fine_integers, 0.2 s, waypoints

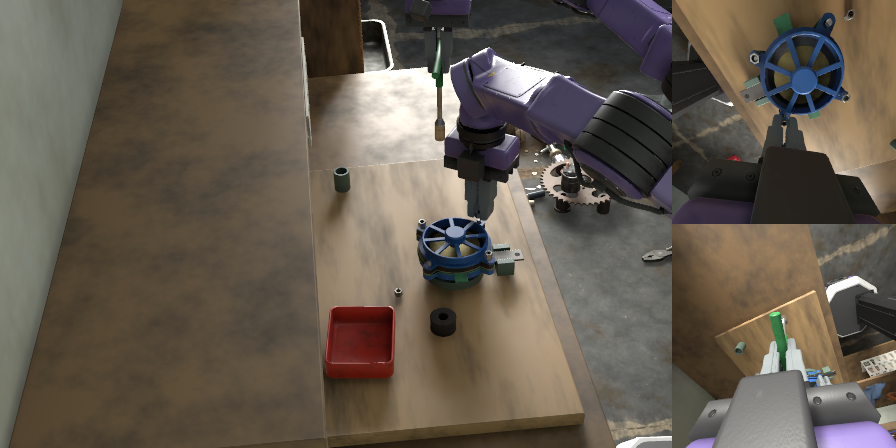R 452 -339 215, 0 0 -100, -99 17 0, 11. L 407 -117 96, 0 0 -100, 87 -50 0, 9. Base. Camera 538 1027 982, 6 -78 -62, -100 -1 -7
45213,-33929,21511,-20232,24024,43,1115,40748,-11713,9642,-27167,-15770,60,886,0,0,0

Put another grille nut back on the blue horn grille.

45204,-33907,21569,-20235,24024,34,0,40653,-11710,9227,-27145,-15916,-43,0,-22,2,1
